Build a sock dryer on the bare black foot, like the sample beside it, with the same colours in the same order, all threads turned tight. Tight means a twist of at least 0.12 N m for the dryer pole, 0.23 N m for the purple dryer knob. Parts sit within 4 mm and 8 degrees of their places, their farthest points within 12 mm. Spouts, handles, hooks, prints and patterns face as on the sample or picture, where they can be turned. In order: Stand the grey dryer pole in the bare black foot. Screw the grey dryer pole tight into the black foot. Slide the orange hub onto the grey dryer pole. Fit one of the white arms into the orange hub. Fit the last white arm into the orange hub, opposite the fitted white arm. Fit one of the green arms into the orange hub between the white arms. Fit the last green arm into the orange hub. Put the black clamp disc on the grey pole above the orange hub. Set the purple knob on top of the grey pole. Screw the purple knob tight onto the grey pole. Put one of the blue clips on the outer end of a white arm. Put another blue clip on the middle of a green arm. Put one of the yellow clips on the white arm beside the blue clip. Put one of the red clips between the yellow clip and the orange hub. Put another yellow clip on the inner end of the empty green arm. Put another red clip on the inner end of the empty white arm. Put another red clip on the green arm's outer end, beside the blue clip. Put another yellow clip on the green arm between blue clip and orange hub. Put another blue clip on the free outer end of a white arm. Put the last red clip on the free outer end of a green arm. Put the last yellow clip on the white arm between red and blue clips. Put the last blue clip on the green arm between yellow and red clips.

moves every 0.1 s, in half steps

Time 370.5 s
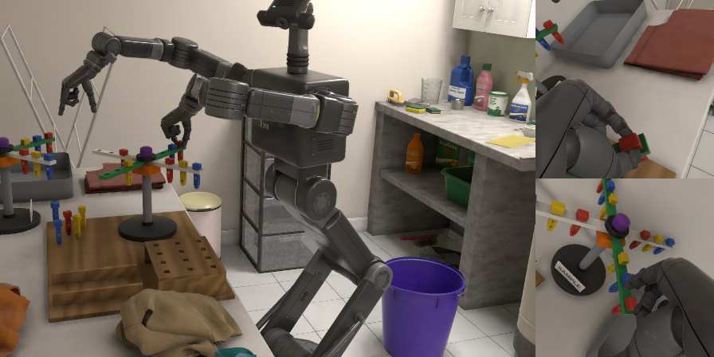C517 R356604738500600500415500448062t515496625i519600626m505546592r490540566l478539560e430565807 L438623723509597524593500463004t515466624i516441626m507455563r489457556l478458551e479570626

Rm501499489
hold
Ri500501500m500501496
hold
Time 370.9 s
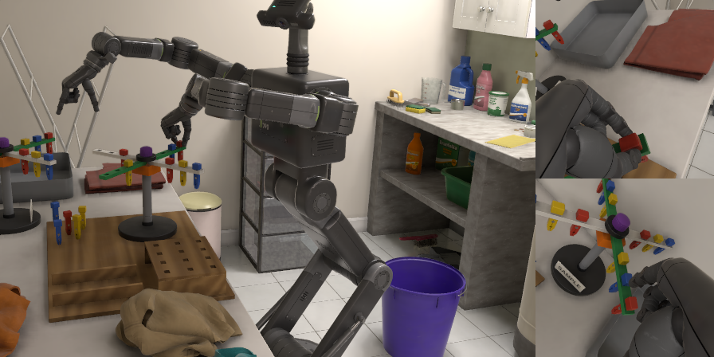C517 R356604738500600500415500448072t515488623i515606624m506544574r490540566l478539560e430565807 L438624723509597524593500463004t515466624i516441626m507455563r489457556l478458551e479570626

hold
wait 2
R514508482498486500500t500510501i500496501 Lt502489497i502512496
R524518460496472499500t500515502i500491502 Lt500497499i500503499
R537530430496460501500t500516501i500488501 Lt500501500i500499500
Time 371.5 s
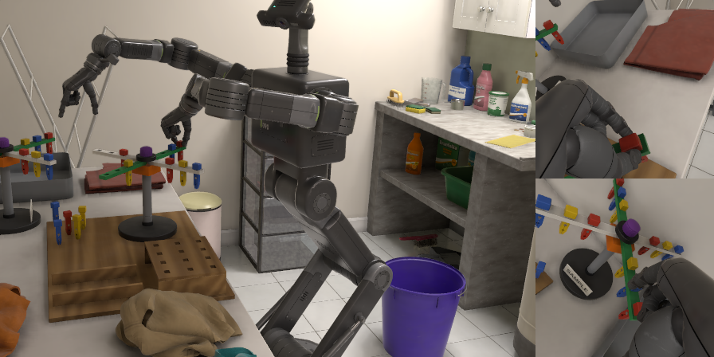C517 R358606734500600499420500440060t515497624i515601625m506544574r490540566l478539560e429566807 L438623723509597524593500463004t515467624i515440626m507455563r489457556l478458551e479570626

R544534403496458501500t500514500i500486500 L504492499t500501500i500499500
R544532384496468501500t500512500i500489500e471490451 L504472499t500502500i500499500
R536526375498484502500t500512500i500488500 L504448493t500502500i499498500
R530532373500494500500t500512500i500487500 L506438471498496500500t500507500i499493500m500500502r500501502l500501501e520460484
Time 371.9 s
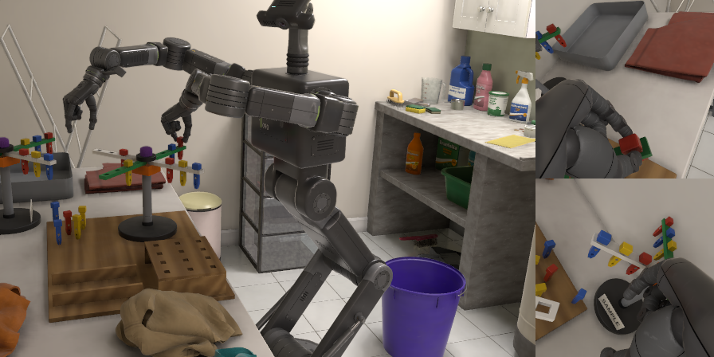C517 R365613712500600497435498424035t515514624i515584625m506544574r490540566l478539560e423565798 L438619723509597524593500463008t515469624i515438626m507455563r489457556l478458551e480568626

R525542377502494500500t500510500i500488500 L512442443496490499500t501505500m500503504r501504504l501502505e533456466
R521558384502490500500t500498500i500499500 L519458406494482499500t500503500i500496500m500501507r500501505l500501503
R520572392502484500500t501508498i501490498m500499499r500500499l501500499 L523474378492478498500t500501500m500500504r500501503l501501505
R519582398502478502500t501500500i500497500m500499500r500500501l501500500 L524482364493474496500i500501499m500500502r500499504l501501504
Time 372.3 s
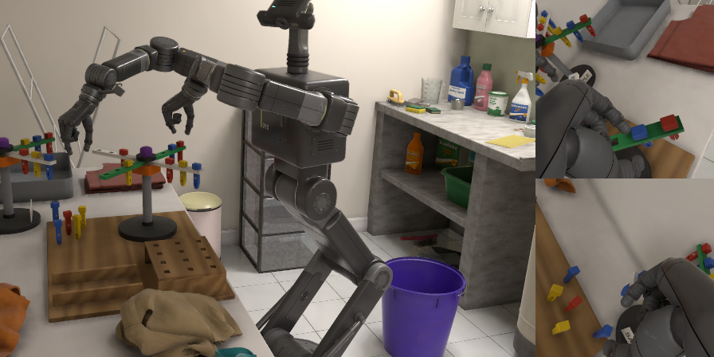C517 R369625688501600499441499419023t515521624i516574625m506544574r490540566l479539559e416565779 L440610706507597522596499473015t515474624i515431626m507457569r490459561l478460555e490561614

R519586404502474502500t500503500i500496500m500500501r500500501e475540411 L526484362491474496500m499500502e581490423
R518588412502472500500t500508499i500493499m500501500r499500500e481548414 L525486364490474498500r500500503l500501502e588490428
R516584422500472500500t501523494i502478494m500500497r500500497l500500498e486556420 L525486364490476498500m500500502r500500502e593492435
R511572445500480502500t500501500i500499500m500500501r500500499l500499500 L525488364490476498500m500500502l500500501
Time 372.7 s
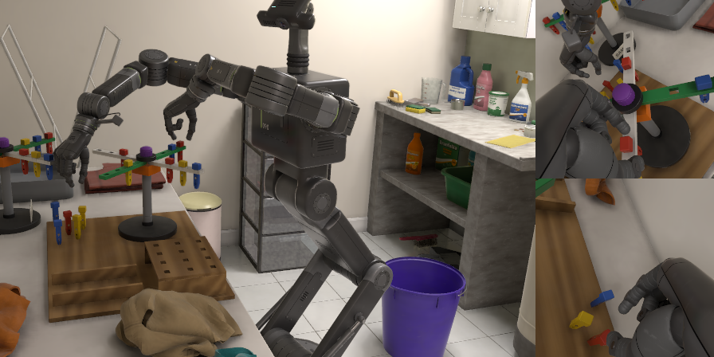C517 R372641671501600501455501411011t516528623i516565624m506544574r490540566l479539559e411574761 L444608681506598518599496489015t515474624i515432625m506457571r490459564l478461559e508560599

R506554471500488502500t499491502i499509502m500500502r500500501l500500501 L525488368490476498500m500500502r500501501
R504530491m500500502l500500501 L522492390492478498500m500500502r500501501
Ri499505501 L518494412494482499500
L515496426494486499500m500499502
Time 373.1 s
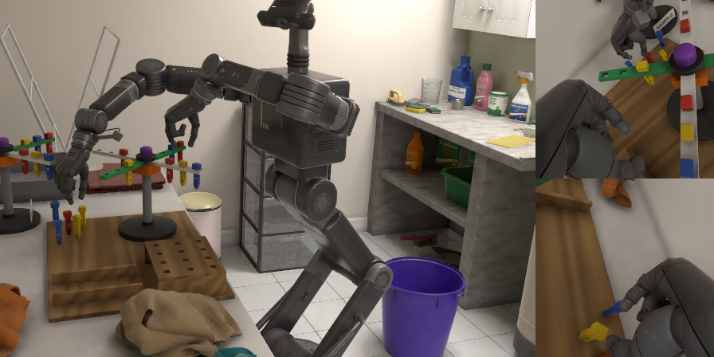C517 R373651665500600501462501407016t515525624i515569625m506544575r490540566l479539560e411579757 L449606654504599513600495507015t515474624i515432625m506457573r490460566l478461559e524562590

L514496419494484499500e555504482
L517496397492480498500
L521494378492476500500
L525494364492474500500
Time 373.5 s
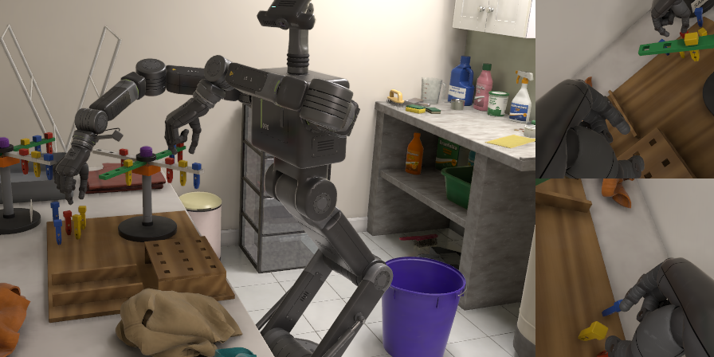C517 R373651666500600500462500407017t515524624i515569625m506544575r490540566l479539560e411579757 L451605633503600509598495520015t515474624i515432625m506457574r490460566l478461559e537564586

L526494362492474500500e574520486
L524494364492474500500e567516491
L523494366491474502500e558516495
L522494370491474502500
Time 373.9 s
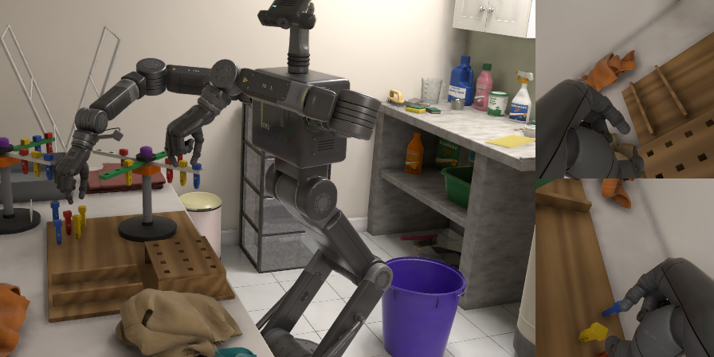C517 R373651665500600500462500407017t515524624i515569625m506544575r490540566l479539560e411579757 L456605605501600505592497538015t515474624i515432625m506457574r490460566l478461559e551568583

L523494376491476502500
L518494400494480501500
L512496429496486501500
L507496465
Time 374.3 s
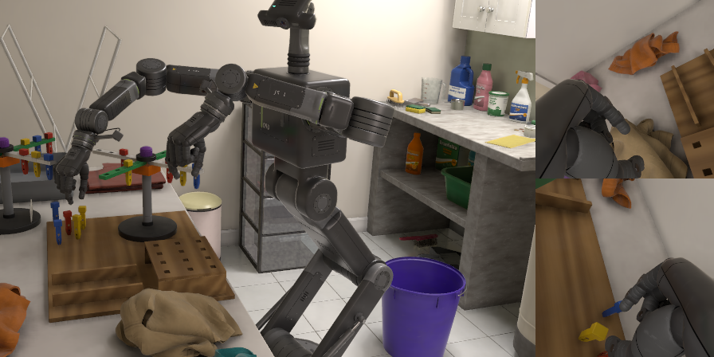C517 R373651665500600501462501407017t515524624i515569625m506544575r490540566l479539560e411579757 L459604583500600501586500551015t515474624i515432625m506457574r490460566l478461559e557571583

hold
hold
hold
hold
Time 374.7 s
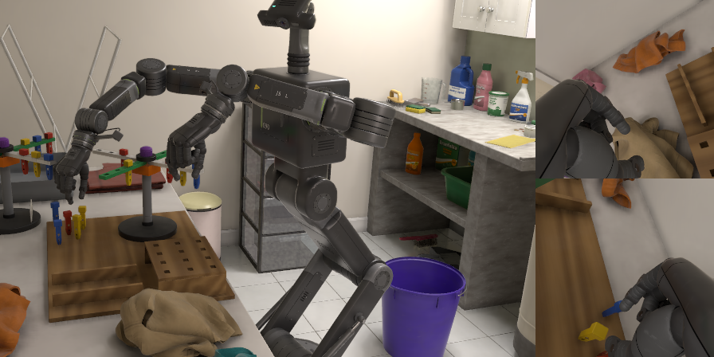C517 R373651665500600501462501407017t515524624i515569625m506544575r490540566l479539560e411579757 L460604582499600500586500552015t515474624i515432625m506457574r490460566l478461559e558572583

hold
R499498504 L499498506
L496498507
hold
hold
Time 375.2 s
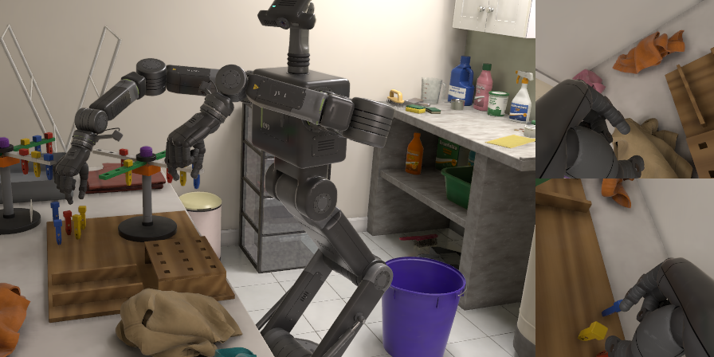C517 R373651666500600500462500407017t515524624i515569625m506544575r490540566l479539560e411579757 L459604582499600500586500552015t515474624i515432625m506457574r490460566l478461559e557572583

L502496502
hold
R502504502
R500518502
R500536502
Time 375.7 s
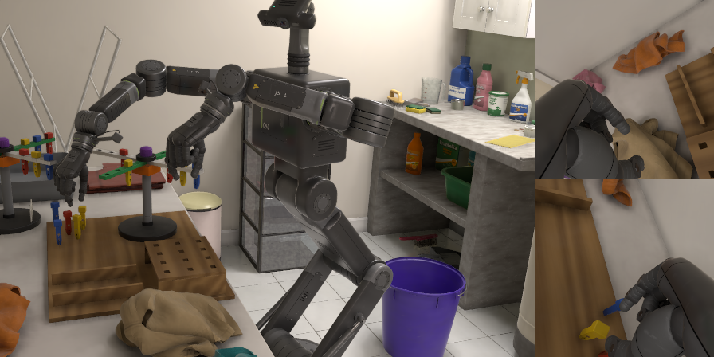C517 R373653666500600501462501407017t515524624i515569625m506544575r490540566l479539560e411580757 L459604582499600500586500552015t515474624i515432625m506457574r490460566l478461559e557571583

R502548502498502500500
R502550502
R502544502
R502532500
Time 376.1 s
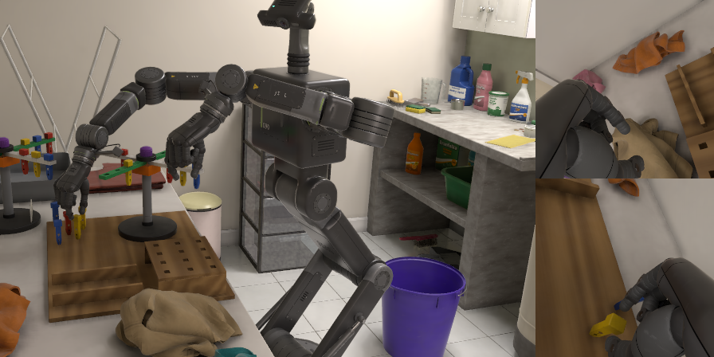C517 R373663666500600500461500408017t515524624i515569625m506544575r490540566l479539560e411586755 L459604582499600500586500552015t515474624i515432625m506457574r490460566l478461559e557572583

R502516500
hold
R499498504
hold
